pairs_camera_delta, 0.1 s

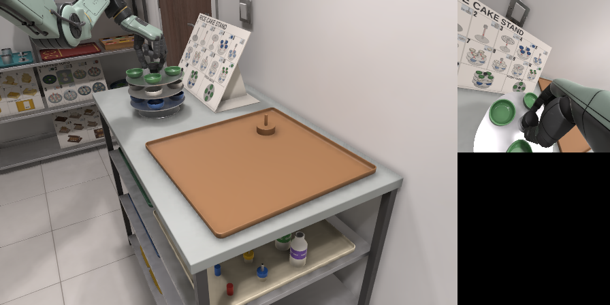R -259 -306 1276, 3 86 52, 100 1 -9, 20, tips 16 28 149, 22 81 150, 8 54 84, -13 50 74. Base. Camera 562, -3 -86 -51

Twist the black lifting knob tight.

position x=+0 y=-1 z=+1 rotation rx=+0.0 ry=+0.0 rz=+0.1 grip=+2 thumb thumb_x=+3 thumb_y=-3 thumb_z=+0 index index_x=-2 index_y=+3 index_z=+0 middle middle_x=+0 middle_y=+0 middle_z=+0 ring ring_x=+0 ring_y=+0 ring_z=+0 | base forward=+0 left=+0 turn_left=+0.0
